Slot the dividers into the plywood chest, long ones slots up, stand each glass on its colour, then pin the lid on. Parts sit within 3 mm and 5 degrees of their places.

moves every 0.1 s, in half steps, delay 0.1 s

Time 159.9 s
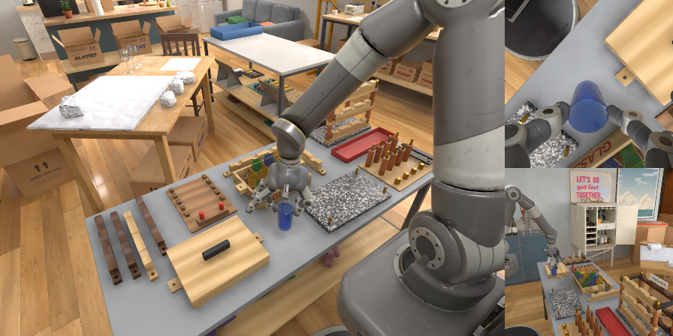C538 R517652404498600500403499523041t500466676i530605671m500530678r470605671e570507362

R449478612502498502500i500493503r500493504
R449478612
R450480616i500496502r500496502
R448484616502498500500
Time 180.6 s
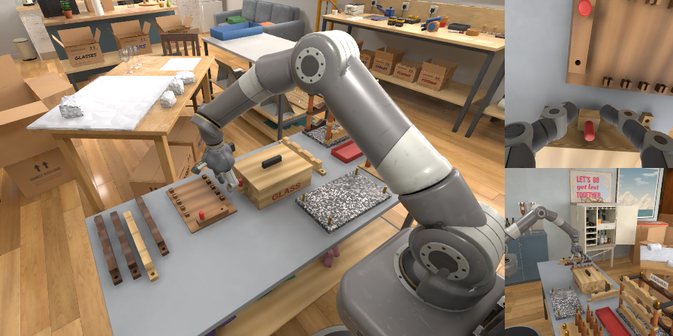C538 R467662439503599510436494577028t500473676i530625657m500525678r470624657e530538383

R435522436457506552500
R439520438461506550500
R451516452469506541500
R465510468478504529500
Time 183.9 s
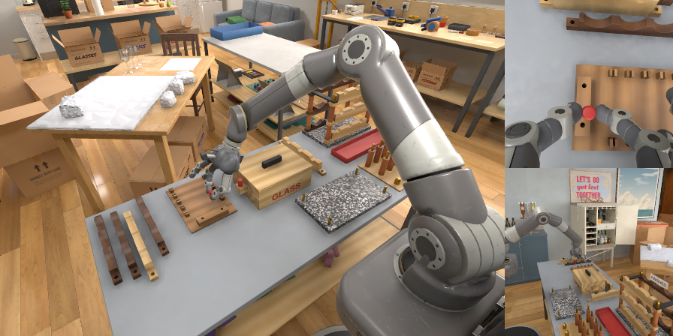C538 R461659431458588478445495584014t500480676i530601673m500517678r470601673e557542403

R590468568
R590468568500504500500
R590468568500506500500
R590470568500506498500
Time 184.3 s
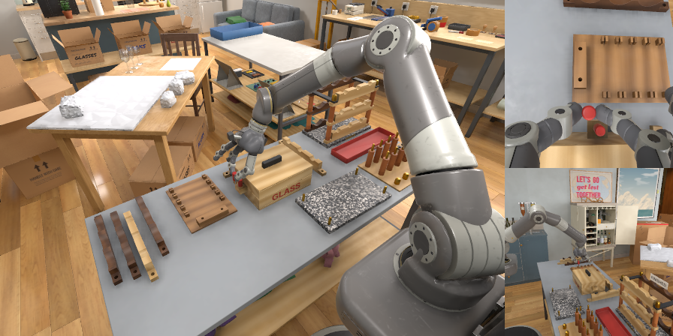C538 R481651447456588479449495586014t500480676i530600674m500517678r470601673e572539404

R591470570498504498500
R591472570498504500500
R591476570500506500500
R593482570500506500500
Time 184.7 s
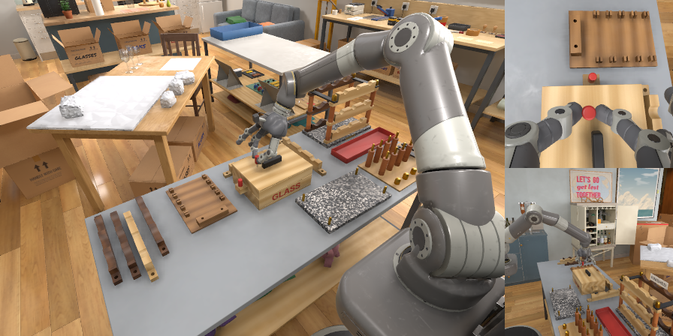C538 R501645462456587481453495588014t500480676i530600674m500517678r470601673e582538405

R593490570500504500500
R593500572500504498500
R593510572500506498500
R591520570500506500500
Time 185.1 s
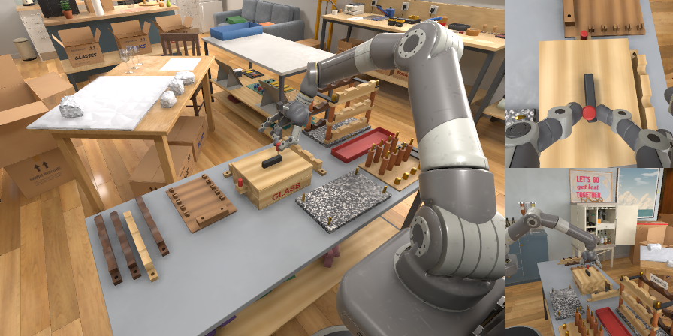C538 R522643478455588482456496590014t500480676i530600674m500517678r470601673e590542407

R588528568500506500500e532554528
R581532561
R563534548502504500500
R543536534
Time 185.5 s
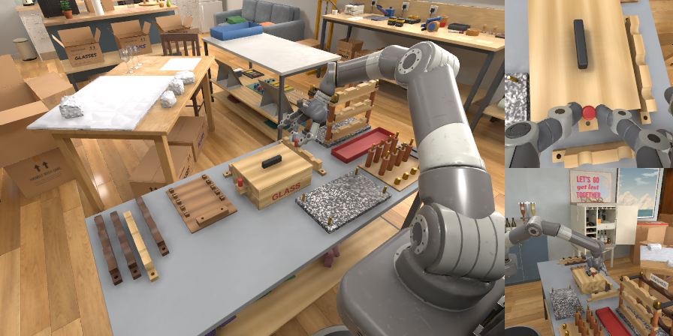C538 R541649493454587484459496591014t500480676i530600674m500517678r470601673e596554414

R531538522
R522538515500502498500
R511524509
hold
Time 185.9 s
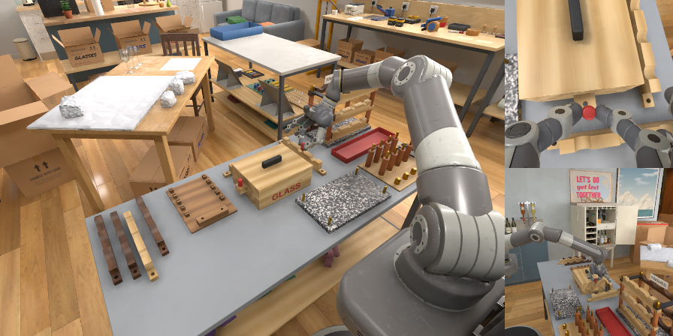C538 R548658498455588484461496592014t500480676i530600674m500517678r470601673e598562417

R500498500
hold
R498500500
R493506495
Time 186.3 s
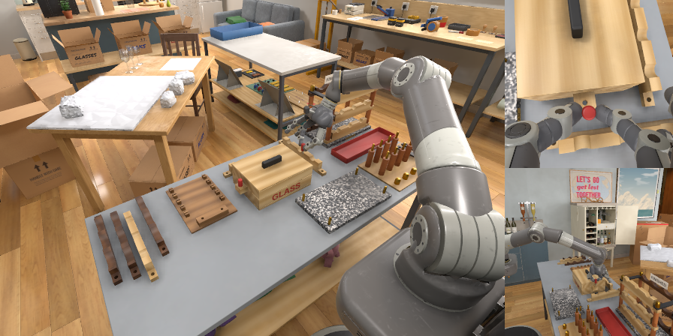C538 R548658498455588485461496592014t500480676i530600674m500517678r470601673e598563417

R486510490502500502500
R486512490
R489512491
R494512497
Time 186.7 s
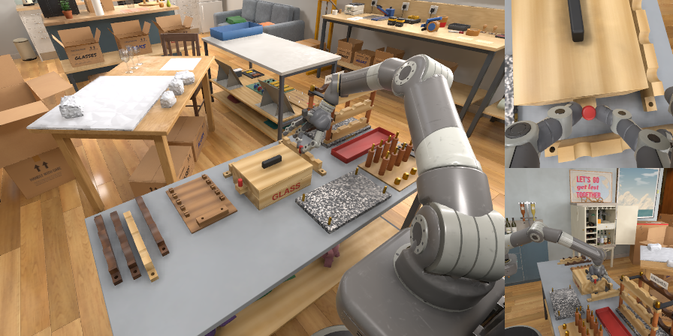C538 R545660496454588486461495592014t500480676i530600674m500517678r470601673e598562417

R498512498
R500510500
R500510500
R500510500
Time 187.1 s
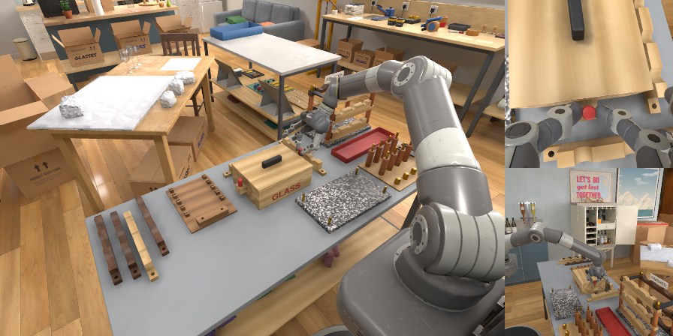C538 R545663496454588485461495592014t500480676i530600674m500517678r470601673e598563417

R500512500
R500514500
R500516500
R500516500
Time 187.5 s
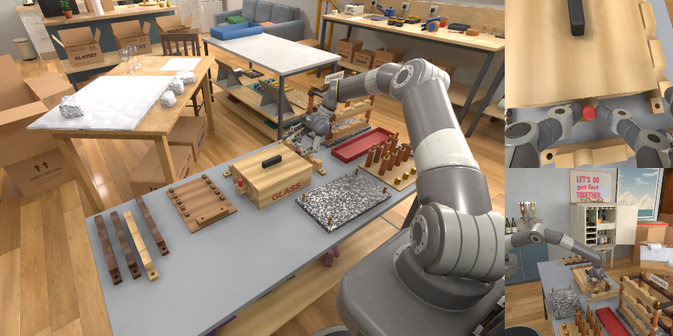C538 R545666496454588486461495592014t500480676i530600674m500517678r470601673e598565418

R500516500
hold
hold
hold
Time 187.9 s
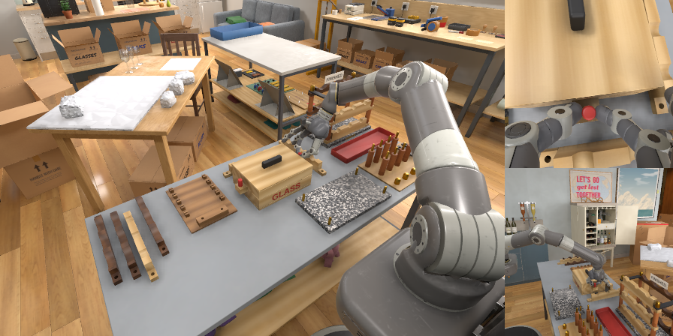C538 R545668496454588485461495592014t500480676i530600674m500517678r470601673e598566419

Rt500504499m500495498
R500498500t500501500m500498500
Rt500499500m500501500
Rt500498500m500502500
Rt500496500m500503500
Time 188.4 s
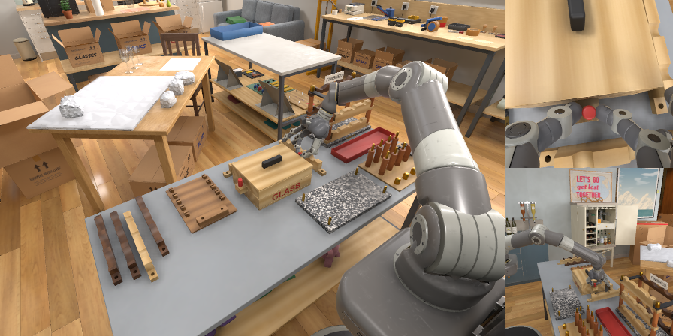C538 R545668496454588486461495592016t500479676i530600674m500518678r470601673e598566419

Rt500495500m500504500
Ri500512493m500504500r500512493
Ri500516490m500503500r500516490
R500494500i500516489m500502500r500516489
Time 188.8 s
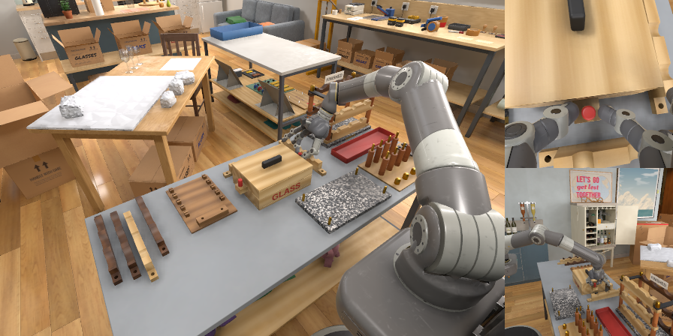C538 R545668496454588486461495592024t500475676i530605671m500522678r470606671e598566419

R500472500i500514489r500513490
R501446496t500496500i500510492m500504500r500509493
R503414481503500494500t500488500m500512500r500507495
R507390467506500485500t500480500i500504497m500520500e499398452
